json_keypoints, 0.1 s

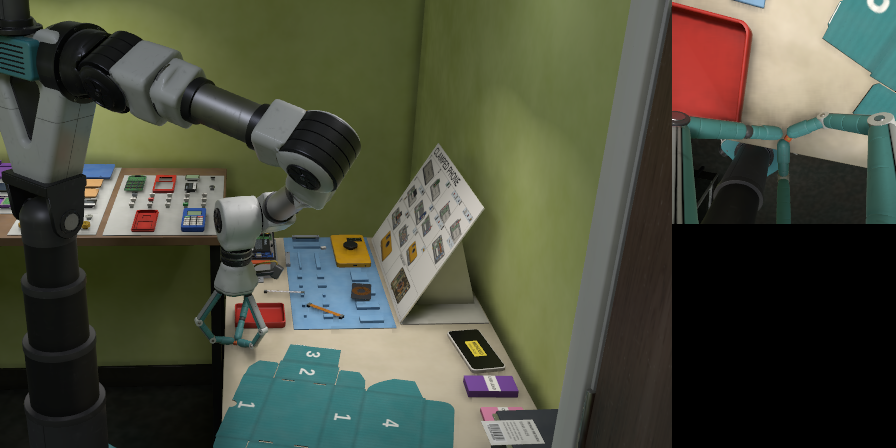R 176 -323 779, 0 1 -100, -92 -40 -1, 7, tips 0 -9 167, 9 5 167, -9 5 168. Base. Camera -912 -1261 1677, 77 50 -39, 56 -82 4
{"arm": {"points": [175.8, -323.5, 898.9, 188.8, -317.2, 779.0, 163.8, -328.0, 778.8], "thumb": [0.0, -8.8, 166.8], "index": [9.5, 5.1, 167.5], "middle": [-9.4, 4.7, 167.6]}, "base": [0.0, 0.0, 0.000]}

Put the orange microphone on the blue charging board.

{"arm": {"points": [175.3, -323.9, 897.7, 185.9, -318.6, 777.8, 165.3, -327.6, 777.6], "thumb": [0.0, -7.9, 165.8], "index": [6.4, 3.3, 165.5], "middle": [-6.5, 4.0, 165.6]}, "base": [0.1, -0.1, 0.000]}
